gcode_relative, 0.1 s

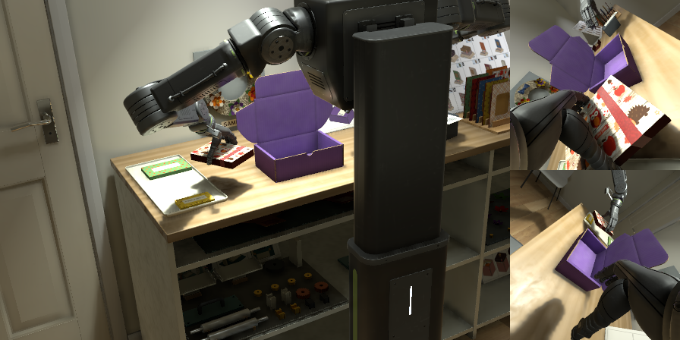R 449 -227 1002, 17 -3 -98, 16 99 0, 81, tips 13 -8 104, 18 86 105, 4 87 105, -11 87 102, -23 86 87. L 445 238 944, 18 -2 -98, -52 85 -11, 81, tips 15 20 99, 17 -94 100, 4 -93 103, -10 -94 100, -24 -91 83. Base. Camera -1139 696 1597, 87 -30 -40, -36 -93 -7

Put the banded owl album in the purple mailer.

T2 G91 G1 X-3.0 Y-20.0 Z0.7 A-0.2 B-0.6 C5.5 S80.6
